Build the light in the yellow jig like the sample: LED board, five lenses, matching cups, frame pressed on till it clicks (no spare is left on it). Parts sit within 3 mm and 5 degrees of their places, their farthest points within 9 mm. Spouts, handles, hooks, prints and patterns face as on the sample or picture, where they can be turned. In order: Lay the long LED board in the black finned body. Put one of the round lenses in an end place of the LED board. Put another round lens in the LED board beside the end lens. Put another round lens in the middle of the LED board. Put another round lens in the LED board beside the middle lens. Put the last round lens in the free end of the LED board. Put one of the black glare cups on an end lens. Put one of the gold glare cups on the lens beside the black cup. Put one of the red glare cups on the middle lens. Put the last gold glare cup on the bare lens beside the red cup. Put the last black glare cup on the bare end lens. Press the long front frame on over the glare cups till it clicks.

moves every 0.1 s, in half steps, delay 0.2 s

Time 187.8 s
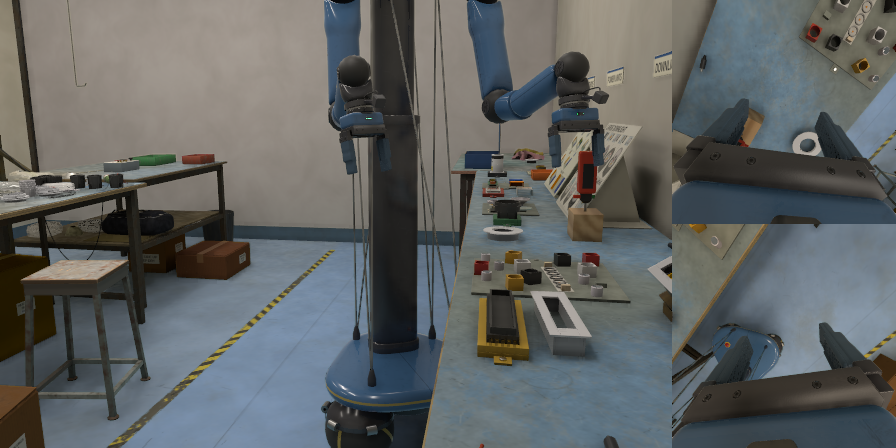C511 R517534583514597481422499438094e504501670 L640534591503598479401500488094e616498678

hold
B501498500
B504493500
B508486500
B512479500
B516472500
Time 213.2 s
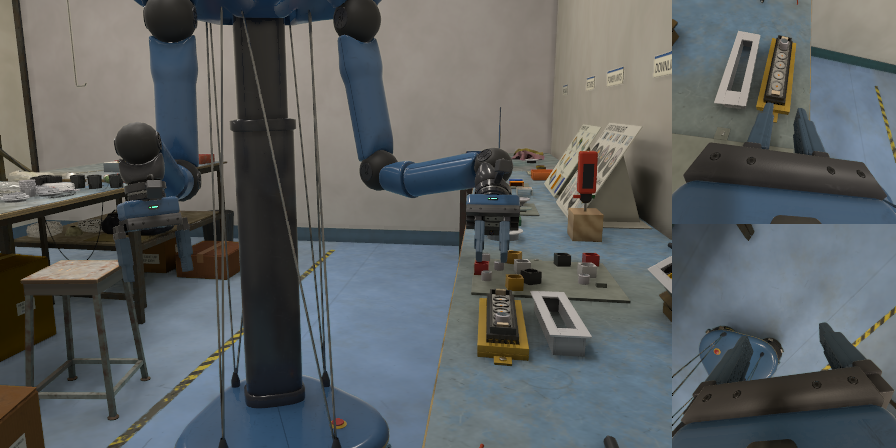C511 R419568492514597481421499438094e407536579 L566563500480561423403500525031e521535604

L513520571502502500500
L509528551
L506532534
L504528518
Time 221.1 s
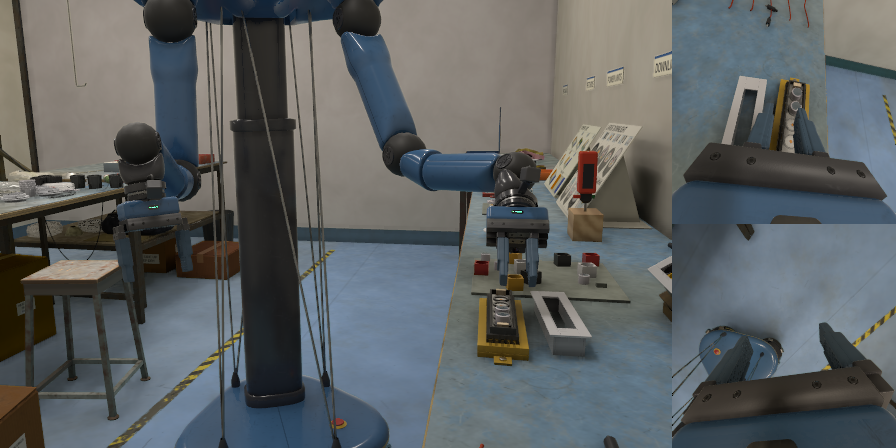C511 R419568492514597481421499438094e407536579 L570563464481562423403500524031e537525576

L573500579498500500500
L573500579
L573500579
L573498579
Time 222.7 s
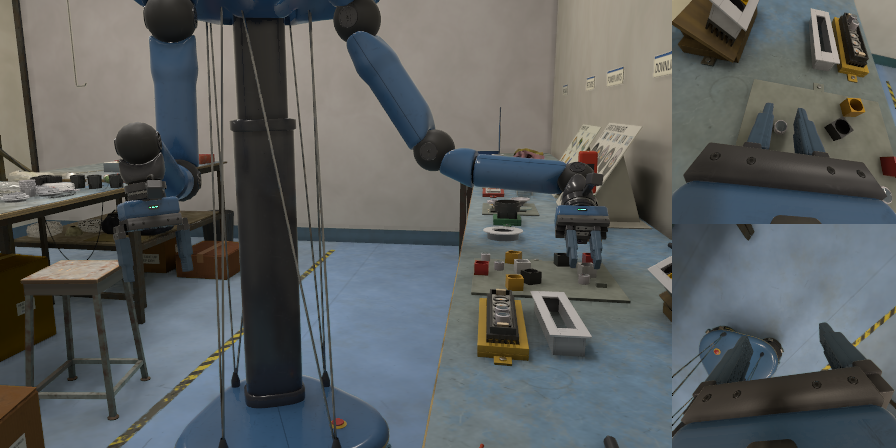C511 R419568492514597481421499438094e407536579 L614572513480559422403500525031e555522592

hold
L498510502
L498518502
L500516500498500498500
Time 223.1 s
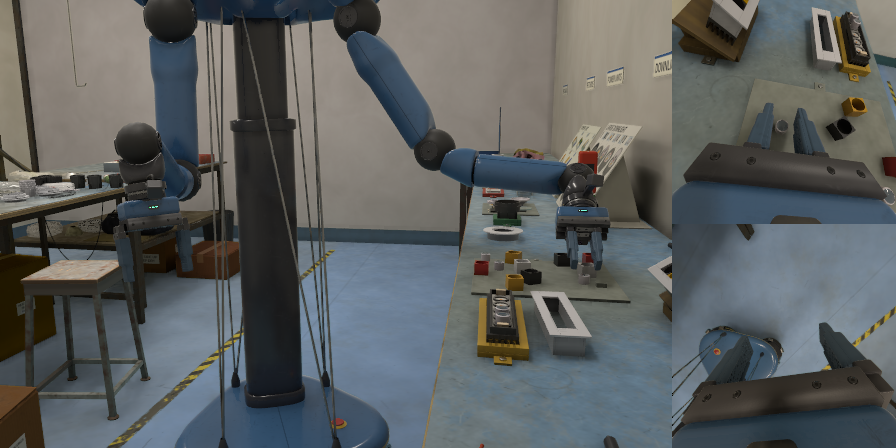C511 R419568492514597481421499438094e407536579 L614574513480559422403500525031e555522592

L500512500
L500508500500500500500
L500506500
hold
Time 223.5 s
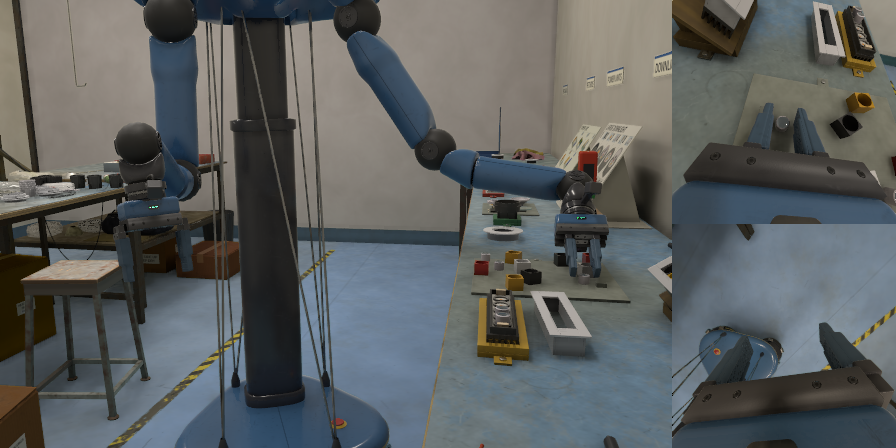C511 R419568492514597481421499438094e407536579 L614577513480559421403500525031e556522592

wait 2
L500498502500500500486
hold
L500500500
hold
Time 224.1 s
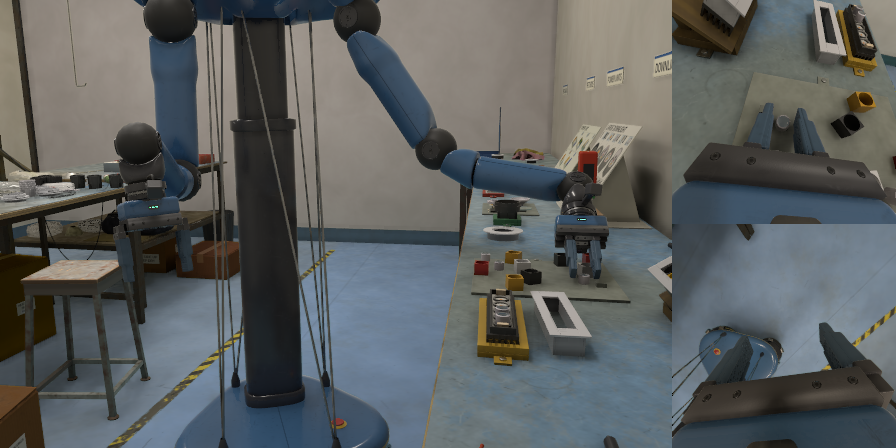C511 R419568492514597481421499438094e407536579 L614577513480559422403500525031e556522592

hold
hold
L498490500
L498476498500500500497
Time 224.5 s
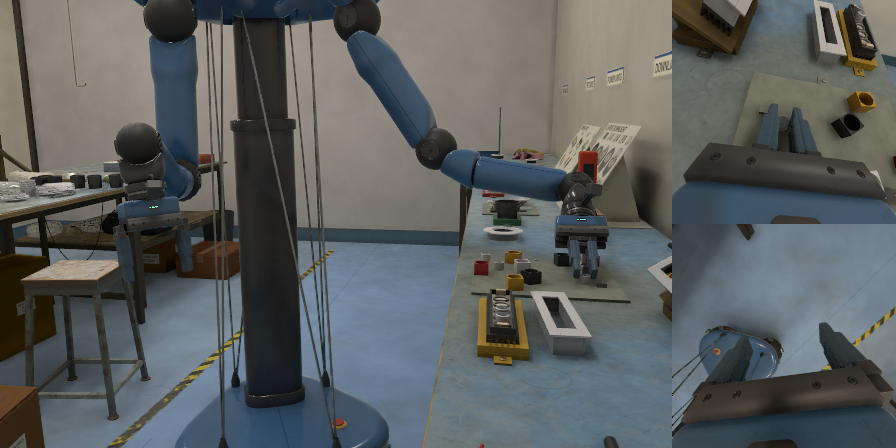C511 R419568492514597481421499438094e407536579 L614577513480559422403500525019e556522592

L489462489
L475448476
L458452460
L442466442
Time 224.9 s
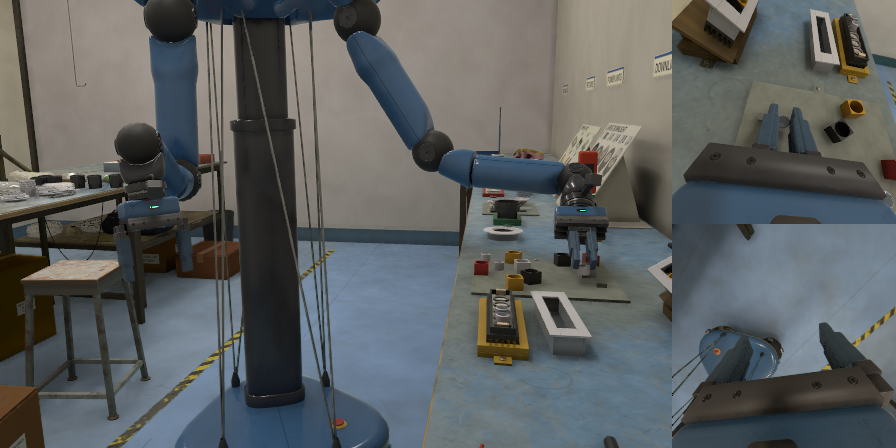C511 R420568492514597481421499438094e407536579 L612569510480559422403500525019e552524592

L430482431
L428492427
L428498427
L428498429
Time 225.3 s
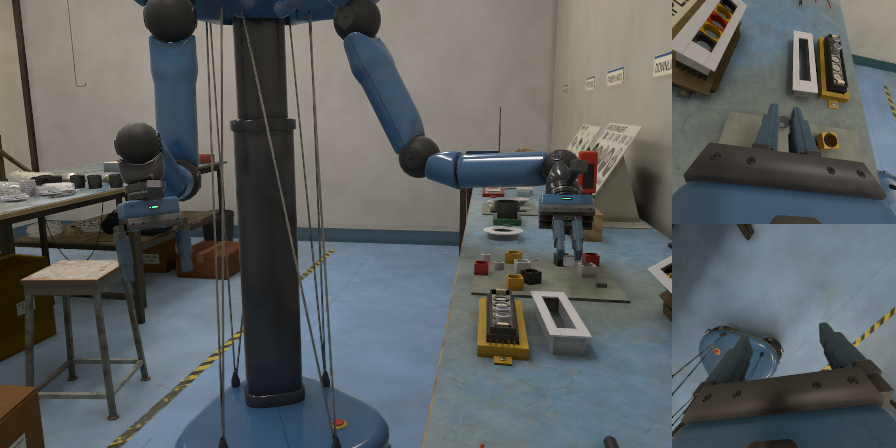C511 R419568492514597481421499438094e407536579 L597564496480559422403500525019e544527589

L428500429
L428500429
L428500429
L433500433
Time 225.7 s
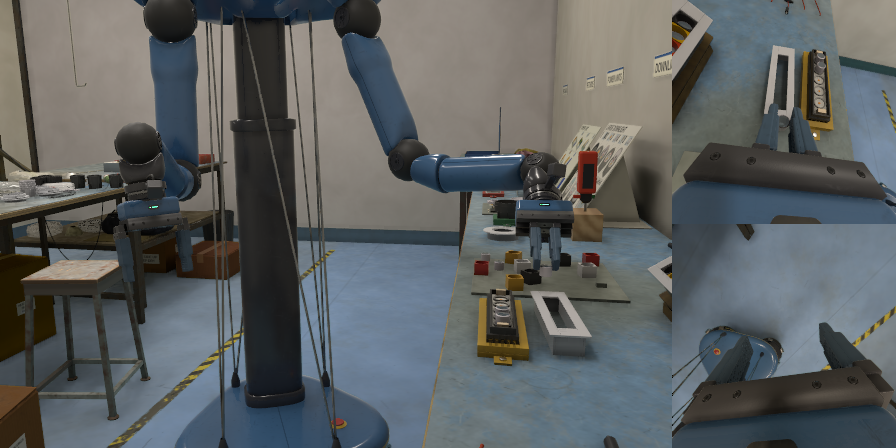C511 R419568492514597481421499438094e407536579 L581564479480559422403500525019e538527584

L439500438
L446500447
L455502458
L464506466
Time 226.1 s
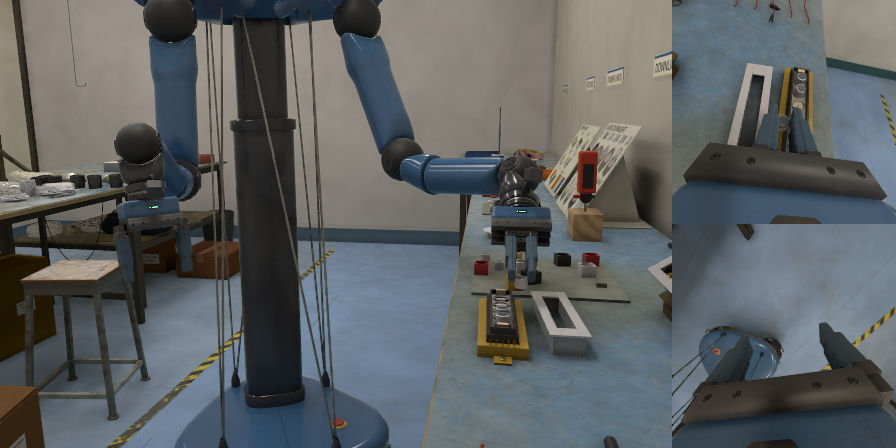C511 R419568492514597481421499438094e407536579 L567565465480559422403500525019e535526578

L473510473
L480510480
L487510487
L491510493
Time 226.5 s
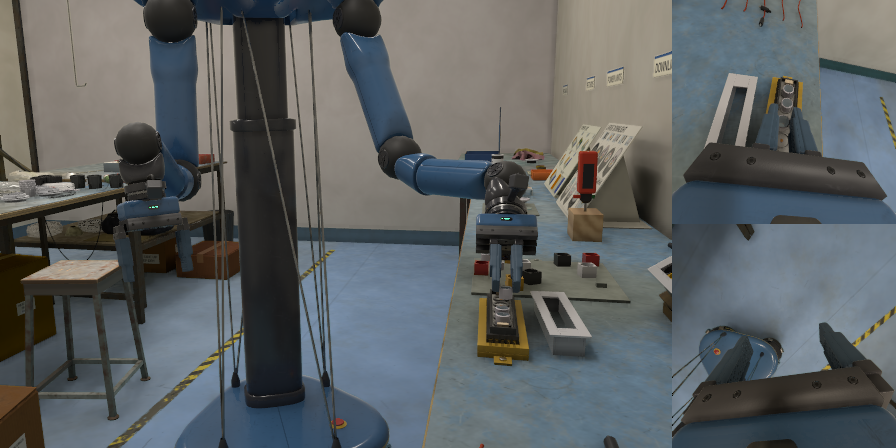C511 R419568492514597481421499438094e407536579 L561567459480559422403500525019e533525574

L496508496
L498504498
L500504500
hold
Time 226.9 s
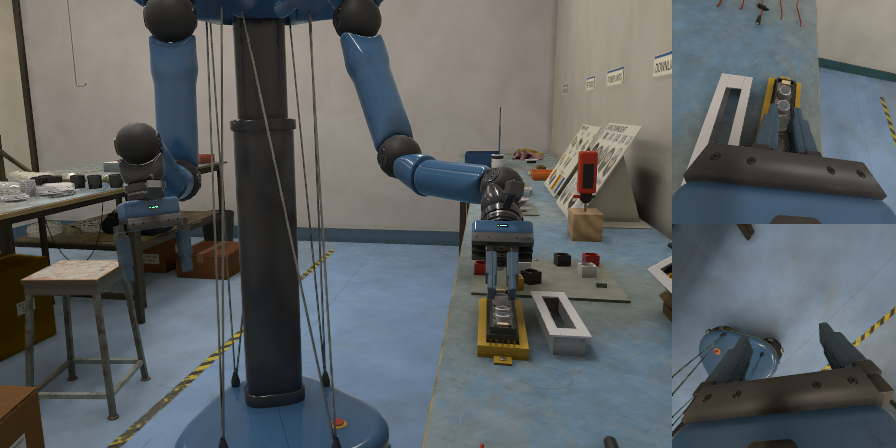C511 R419568492514597481421499438094e407536579 L559568458480559421403500525019e533524573

hold
hold
L500502500
L500504500
L502504500
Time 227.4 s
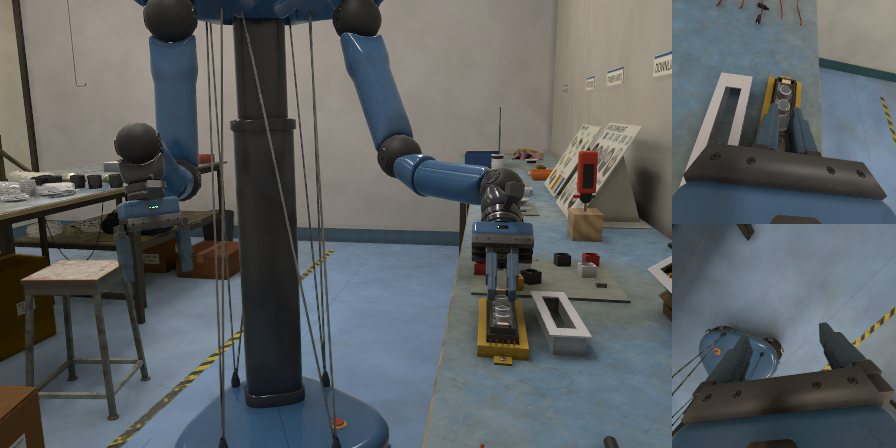C511 R419568492514597481421499438094e407536579 L559569458480559422403500525019e533524573

L502504500
L500504500
L500504500
L500504500
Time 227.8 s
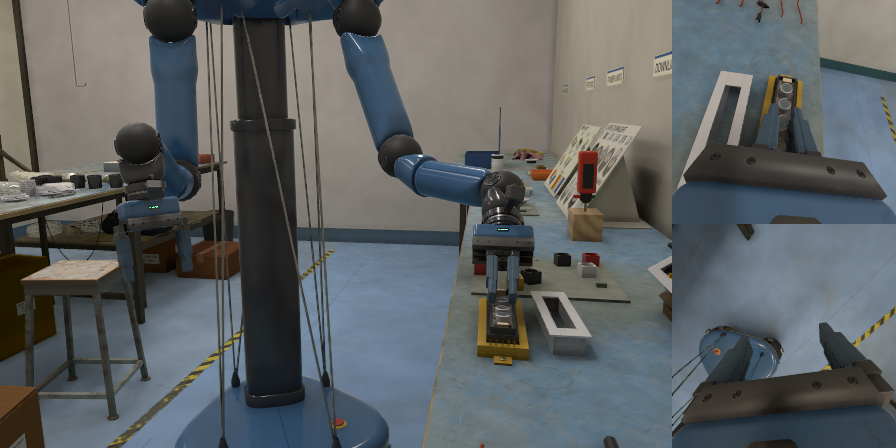C511 R419568492514597481421499438094e407536579 L560570457480559422403500525019e533524573

hold
hold
L500500500500500500512
hold
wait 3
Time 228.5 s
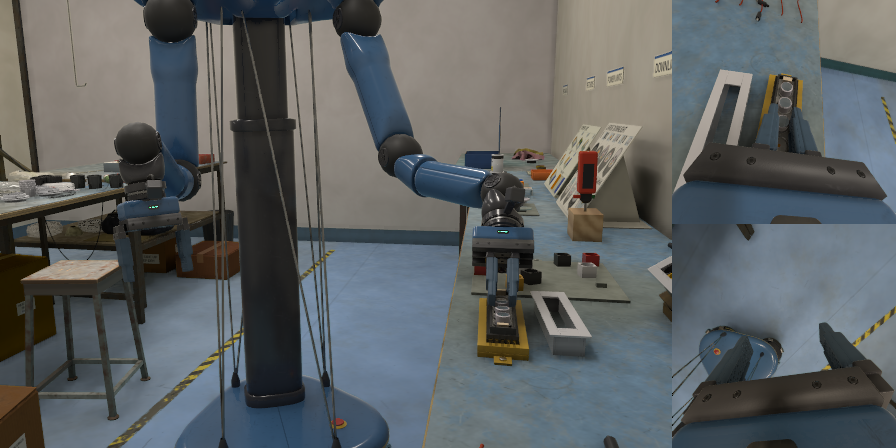C511 R419568492514597481421499438094e407536579 L560571457480559422403500525019e533524573

hold
L500496502
L501486506
L503474514
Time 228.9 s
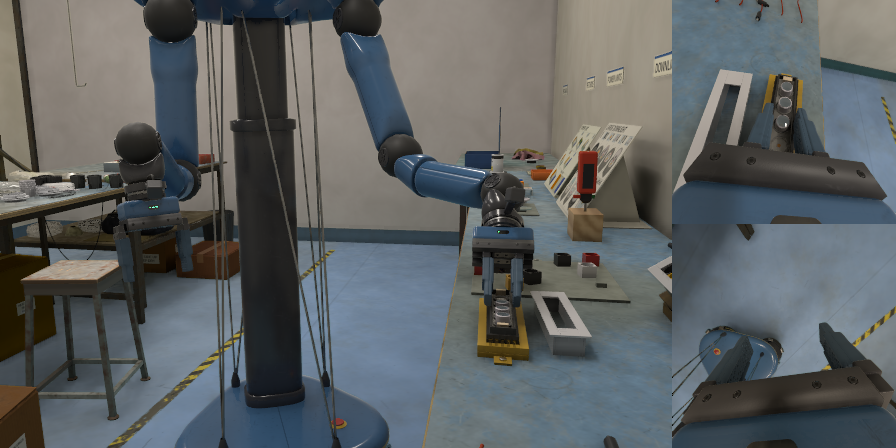C511 R419568492514597481421499438094e407536579 L560571457480559422403500525031e533524573

L510468535
L514470559
L518480581
L524490592502500500500
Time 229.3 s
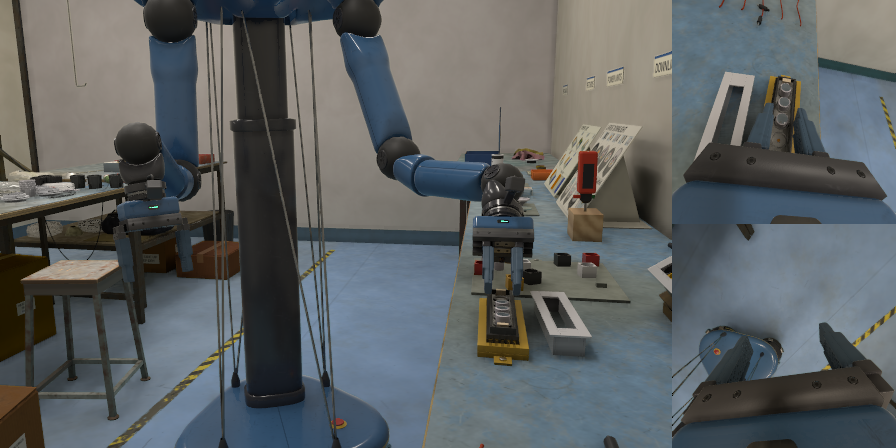C511 R419568492514597481421499438094e407536579 L562565465480559422403500525031e532528580

L526496596
L526500596
L524502596
L524500596502502500500
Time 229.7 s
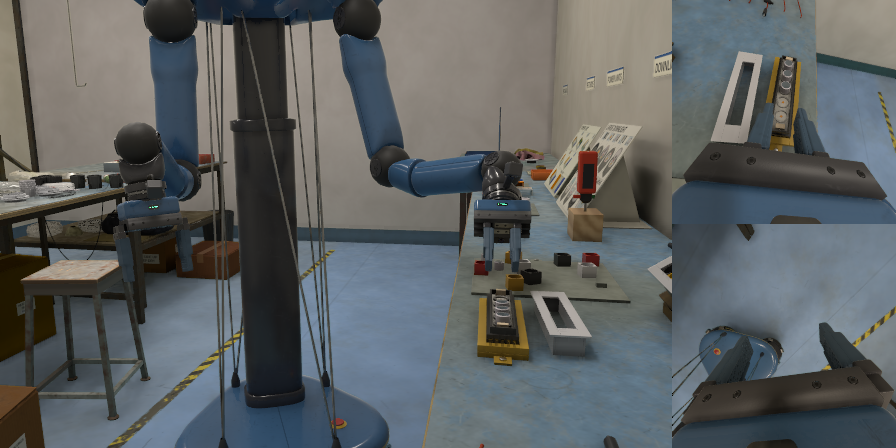C511 R419568492514597481421499438094e407536579 L566563484481560422403500525031e527533594

L526500598
L526502598502500500500
L526502598
L524500598
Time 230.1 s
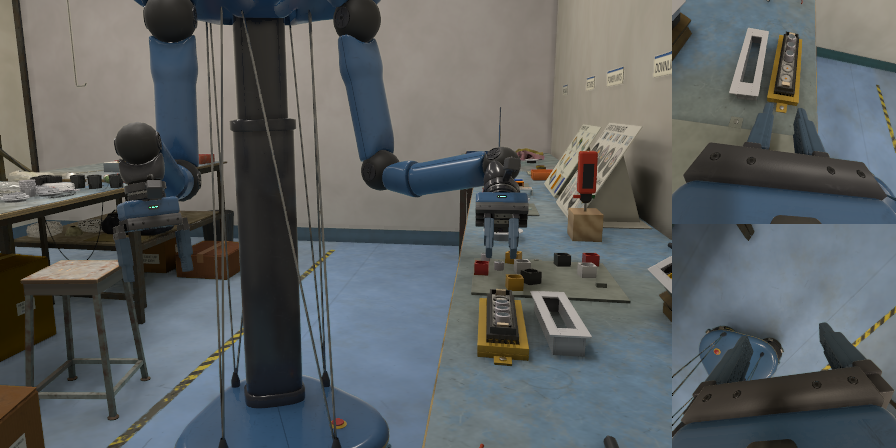C511 R419568492514597481421499438094e407536579 L572563505480560423403500525031e522535604

L524502596
L526506590502500500500
L522516578
L517522563
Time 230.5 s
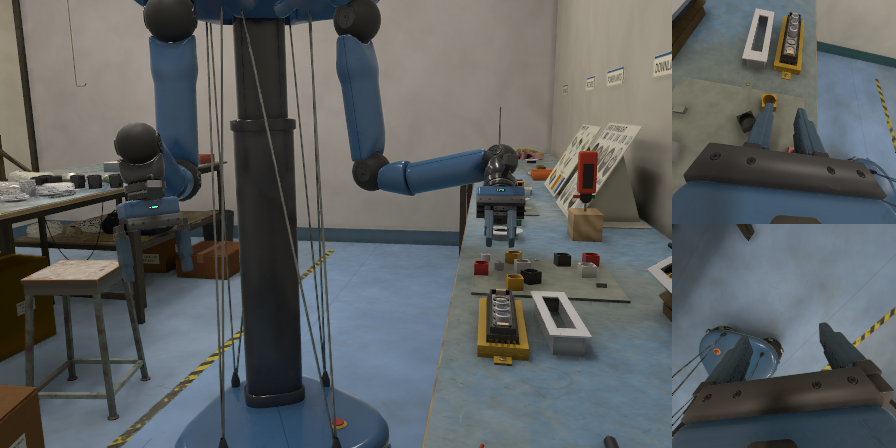C511 R419568492514597481421499438094e407536579 L578563527481561423403500525031e518536610

L511528543
L507530527
L503526514
L503520506
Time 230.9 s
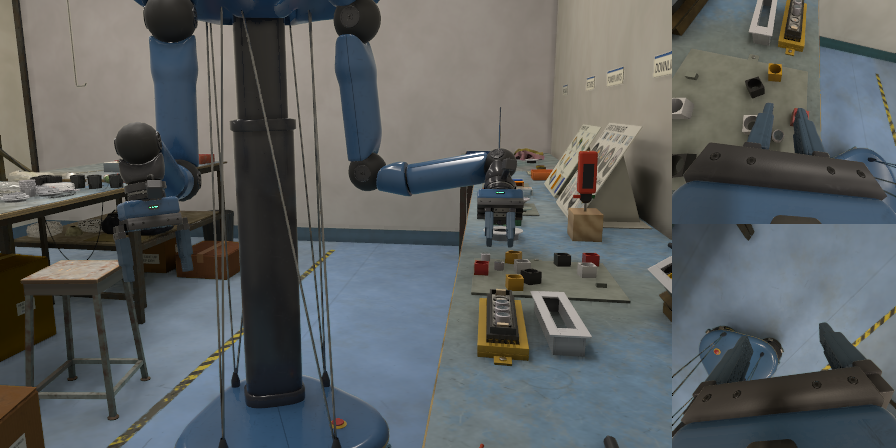C511 R419568492514597481421499438094e407536579 L581569539481561423403500525031e517536611

L502512502502500500500
L502506500
hold
hold
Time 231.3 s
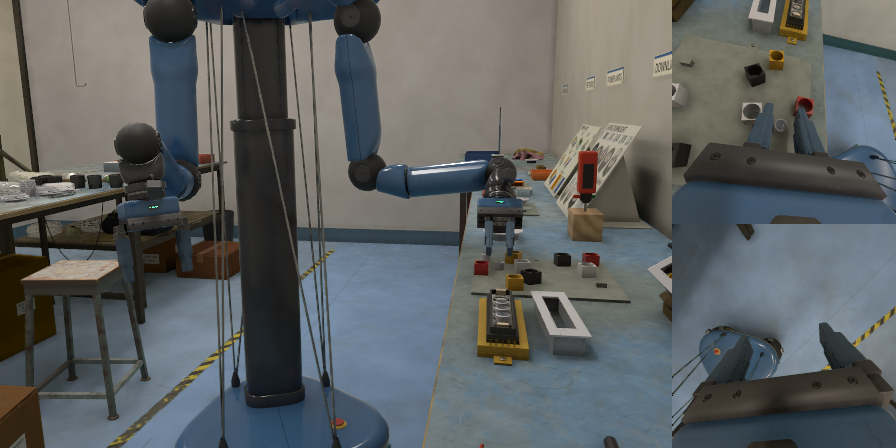C511 R419568492514597481421499438094e407536579 L581572541481562424403500525031e517536611

hold
L500508500
L500516500
L500518498
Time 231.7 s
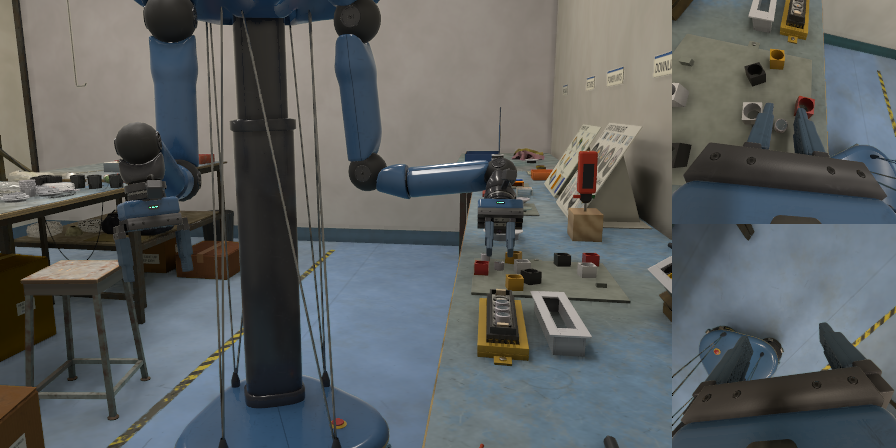C511 R419568492514597481421499438094e407536579 L581573541481562424403500525031e517536611

L500514498
L500508500
L500504500
hold
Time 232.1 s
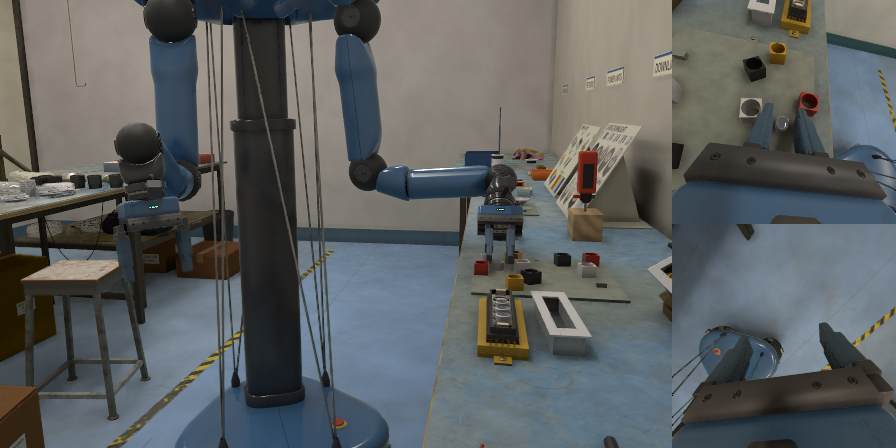C511 R419568492514597481421499438094e407536579 L581577540481562424403500525031e517536611

hold
hold
L500500500500500500486
hold
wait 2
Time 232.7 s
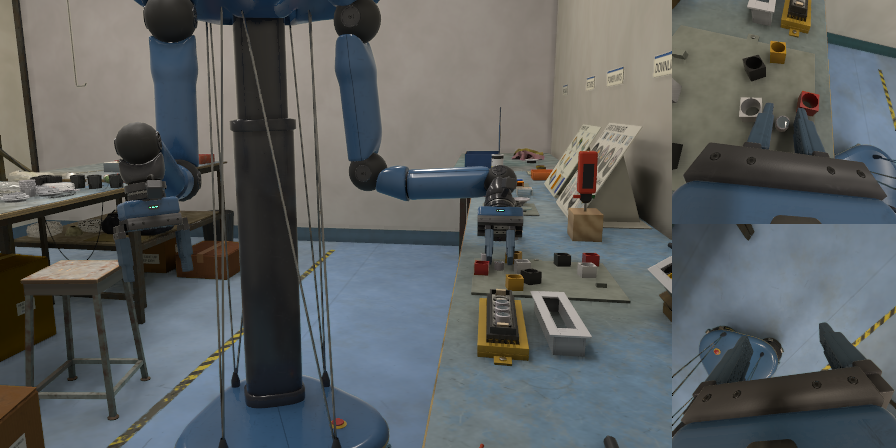C511 R419568492514597481421499438094e407536579 L581577540481562424403500525030e517536611

hold
hold
L500490500500500500497
L498476498
L495462486
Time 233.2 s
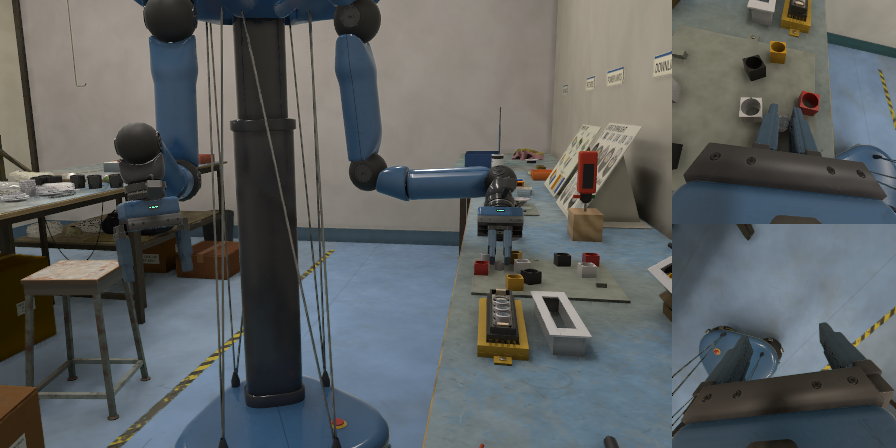C511 R419568492514597481421499438094e407536579 L581577540481562424403500525019e517536611

L491450469
L486450445
L480466420
L474482406
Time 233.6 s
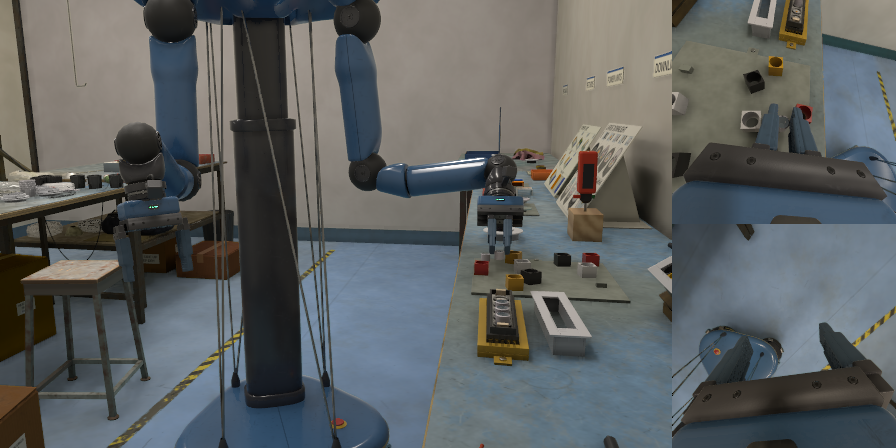C511 R419568492514597481421499438094e407536579 L579566533481562424403500525019e518536610

L474492402
L473498400
L473500400
L473500400
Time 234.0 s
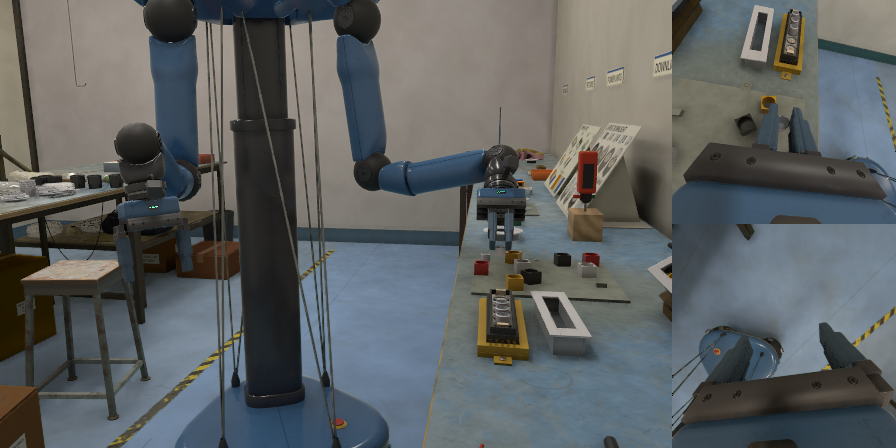C511 R419568492514597481421499438094e407536579 L574564514480562424403500525019e522535605

L473500400
L476500402
L476500408
L477500416
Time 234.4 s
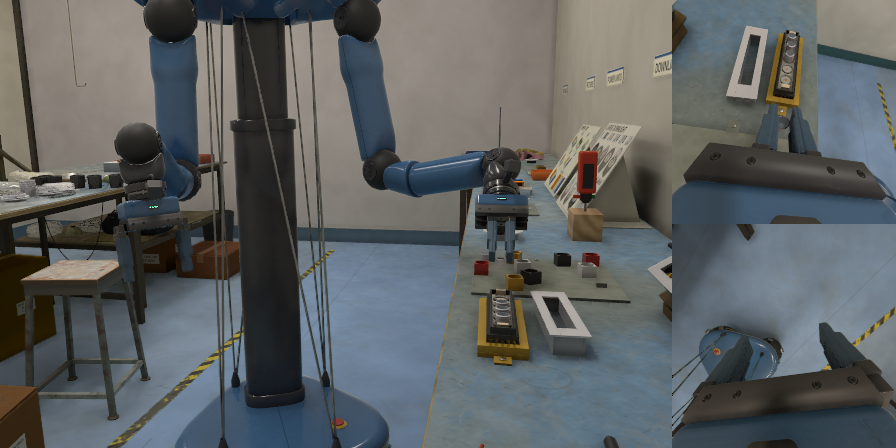C511 R419568492514597481421499438094e407536579 L568564492480562424403500525019e527533594

L480502428
L486506439
L489508451
L490508463
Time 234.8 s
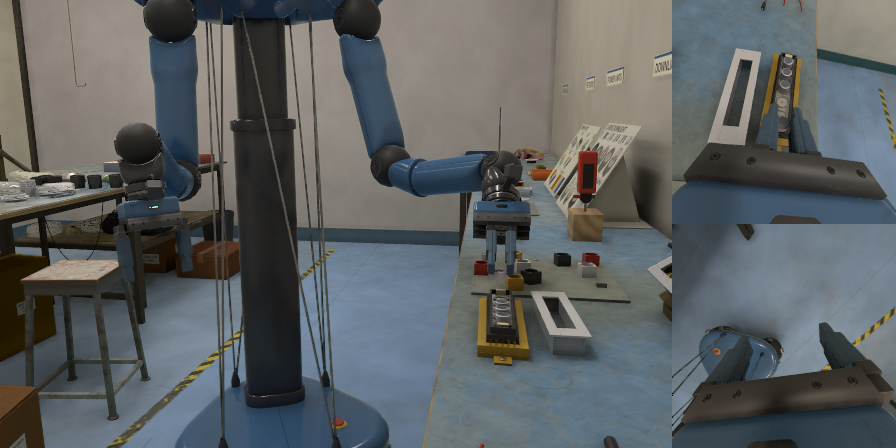C511 R419568492514597481421499438094e407536579 L563564474480562424403500525019e531529584

L493510473
L494512481
L497510488
L500508496
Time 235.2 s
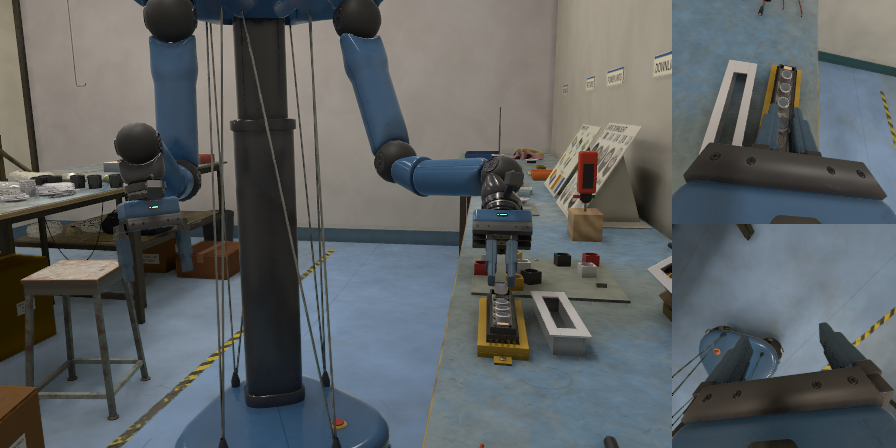C511 R419568492514597481421499438094e407536579 L561567466480562424403500525019e532527579

L500506500
hold
L500500500
hold
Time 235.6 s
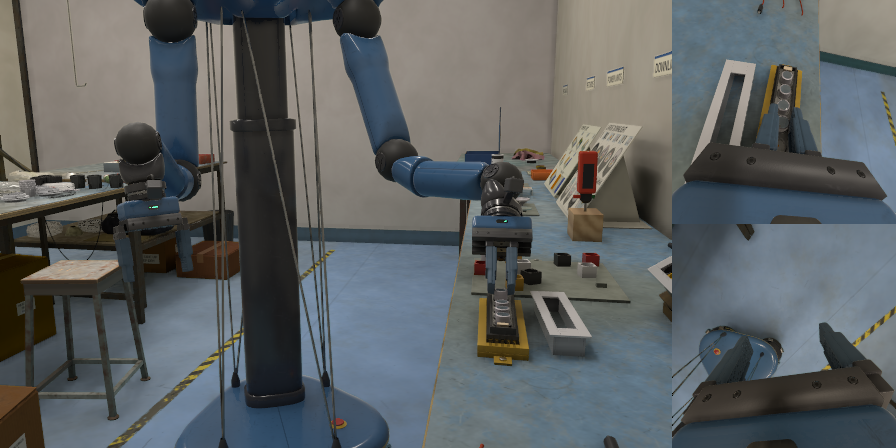C511 R419568492514597481421499438094e407536579 L561569465481562424403500525019e532527578

hold
L502502500
L502506498
L502506498
L500504500
L500504502
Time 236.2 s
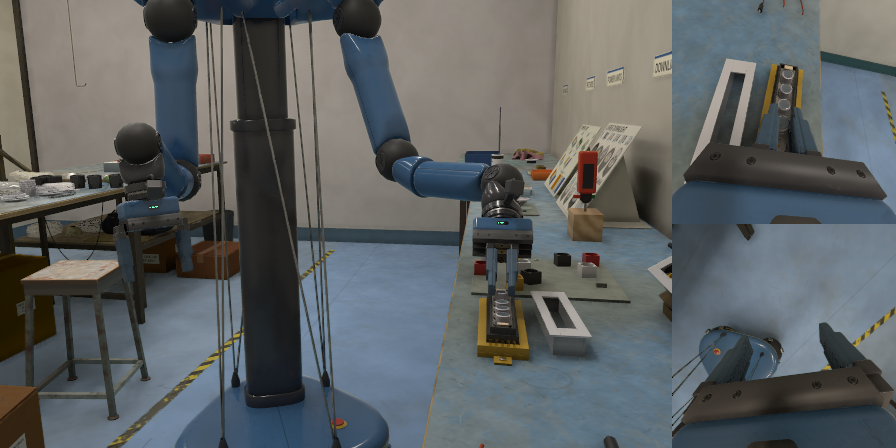C511 R419568492514597481421499438094e407536579 L561570464481562424403500525019e532527578

L500504502
L500502500
hold
L500500500
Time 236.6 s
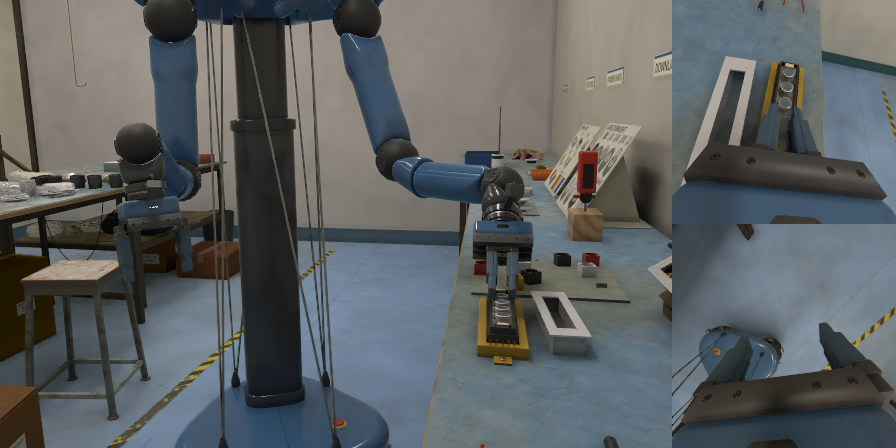C511 R419568492514597481421499438094e407536579 L561571464481562424403500525019e532527578

hold
hold
L500500500500500500512
hold
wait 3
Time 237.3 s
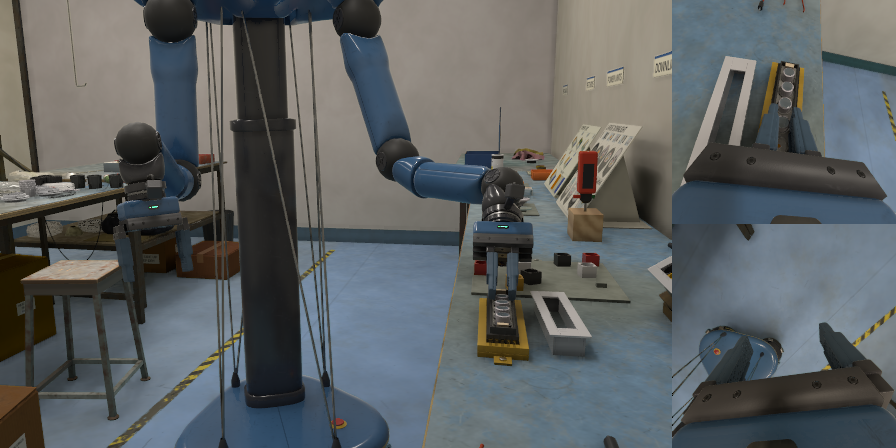C511 R419568492514597481421499438094e407536579 L561571464481562424403500525027e532526578

hold
L500490504
L501476510
L505470528
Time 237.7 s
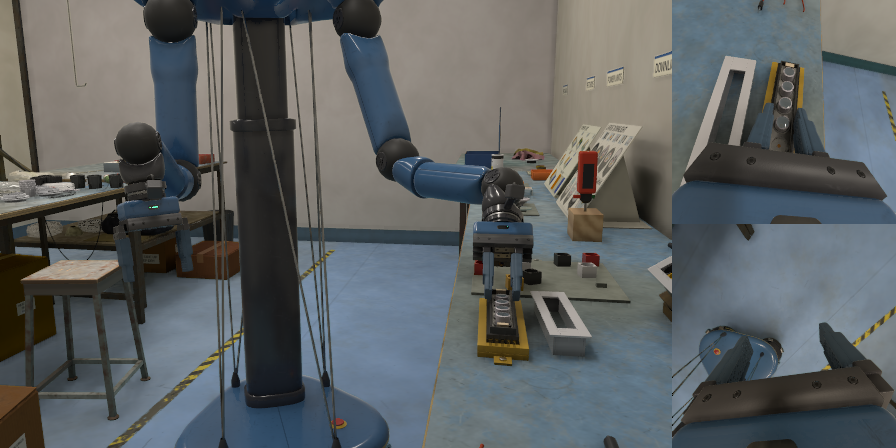C511 R419568492514597481421499438094e407536579 L561570465481562424403500525031e532527578

L510470557
L515476581
L516486597
L519494605
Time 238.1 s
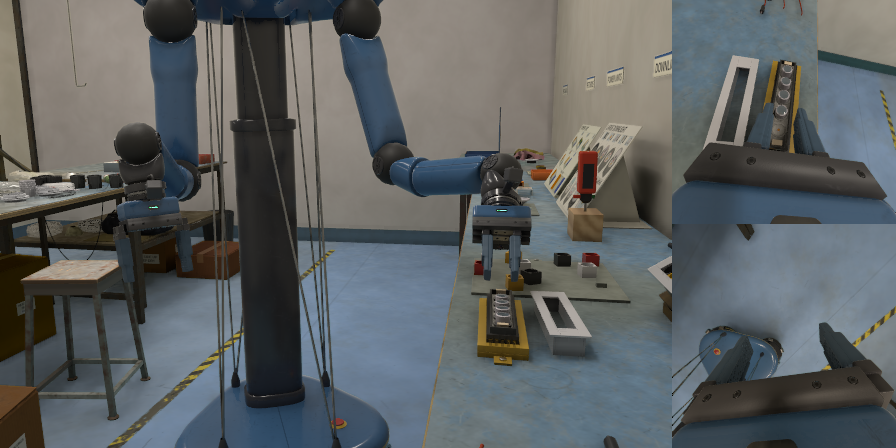C511 R419568492514597481421499438094e407536579 L564564476481562424403500525031e529531587

L519500605
L519502605
L519502607
L519500607
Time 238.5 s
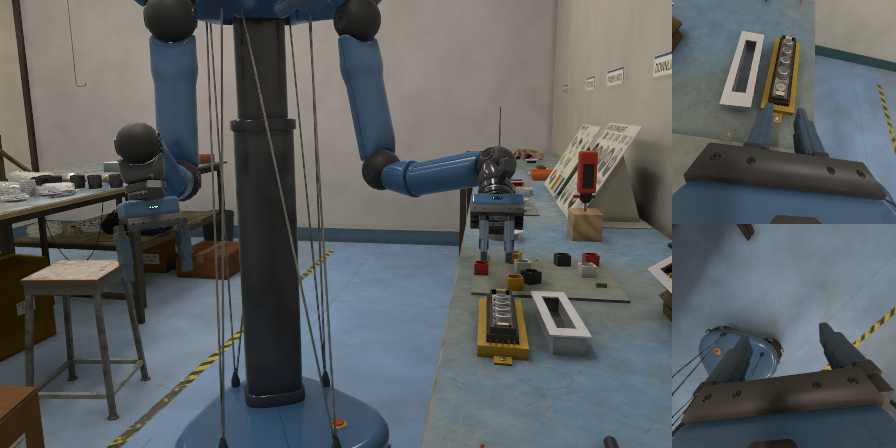C511 R419568492514597481421499438094e407536579 L568563500481562424403500525031e523535601

L519500607
L521502606
L521502604
L519502605
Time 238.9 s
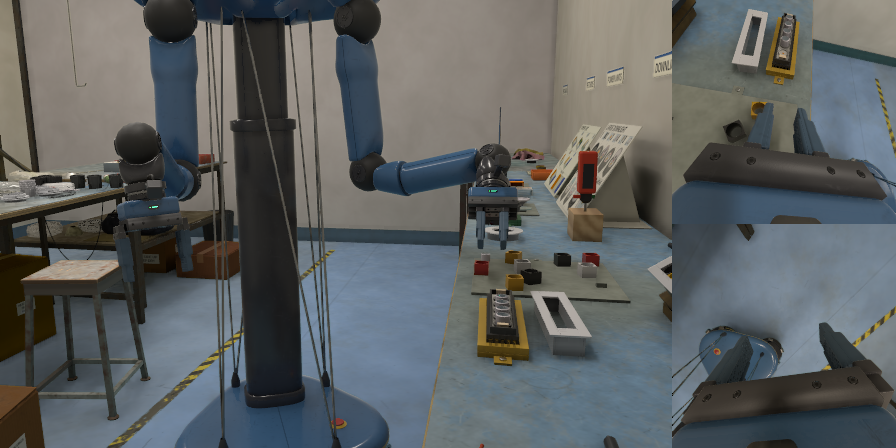C511 R419568492514597481421499438094e407536579 L572563524481562424403500525031e516536610

L519502607
L518506599
L517516587
L513524567
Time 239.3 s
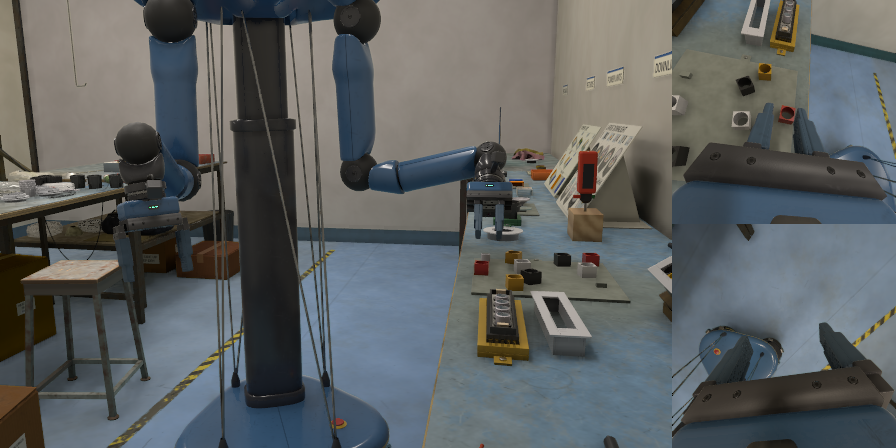C511 R419568492514597481421499438094e407536579 L576564547481562424403500524031e511536613

L509532545
L507532525
L503526514500500500500
L501518506
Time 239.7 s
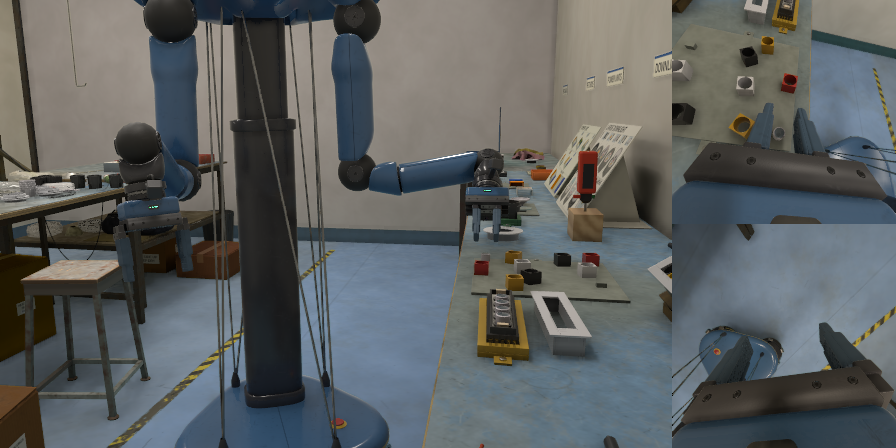C511 R419568492514597481421499438094e407536579 L579570558481561424403500525031e511536613

L500512502
L500506500
hold
hold
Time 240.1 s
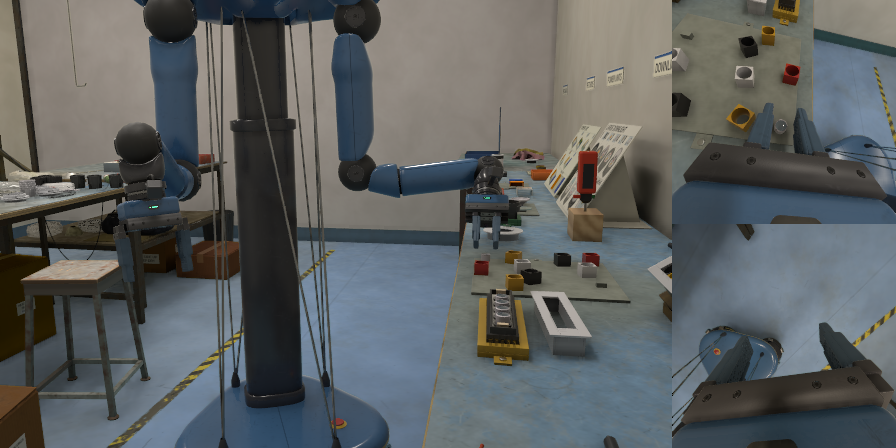C511 R419568492514597481421499438094e407536579 L579573558481561423403500525031e511536613

L500508500
L500516500
L502518502
L502514502
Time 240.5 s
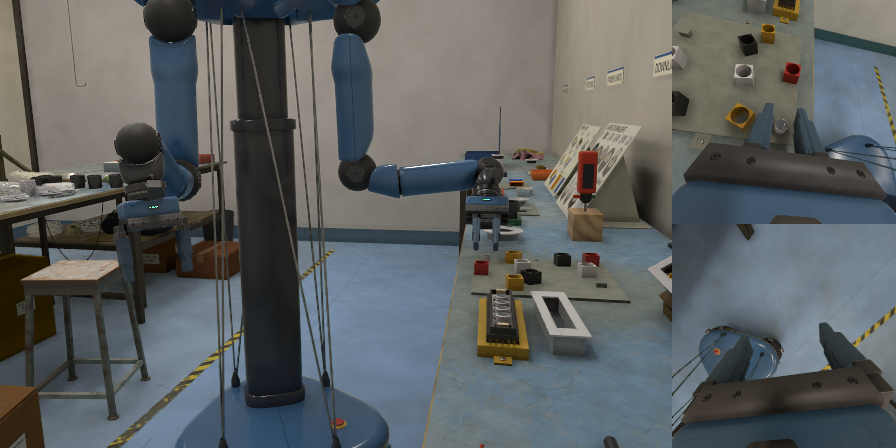C511 R419568492514597481421499438094e407536579 L579575558481561424403500525031e511536613

L500508500
L500504500
hold
hold
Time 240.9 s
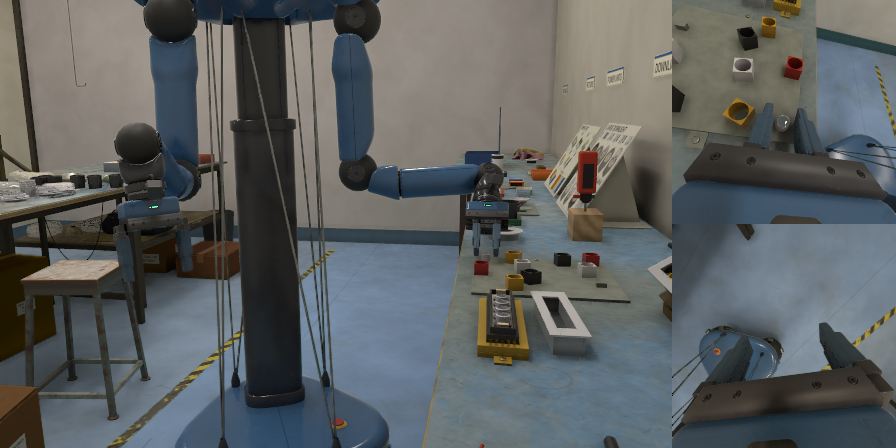C511 R419568492514597481421499438094e407536579 L579577558481561423403500525031e511536613

L500498500500500500486
hold
hold
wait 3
L500498500
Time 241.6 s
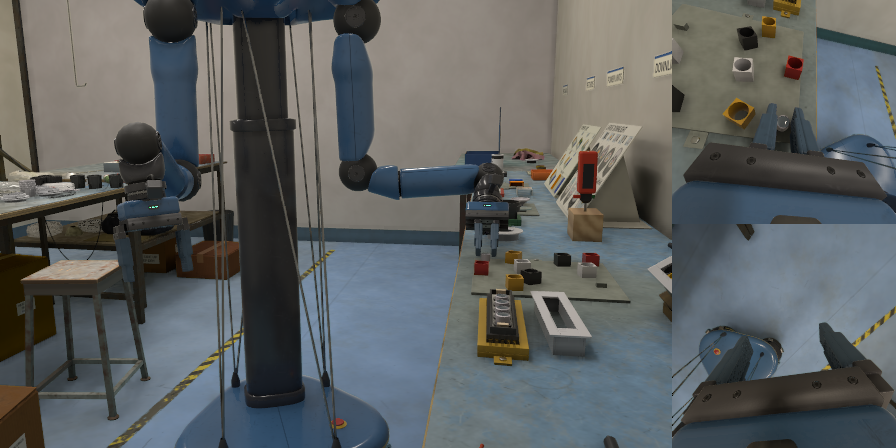C511 R419568492514597481421499438094e407536579 L579577558481561423403500525019e511536613

L500486498500500500497
L497470494
L496456478
L492448459
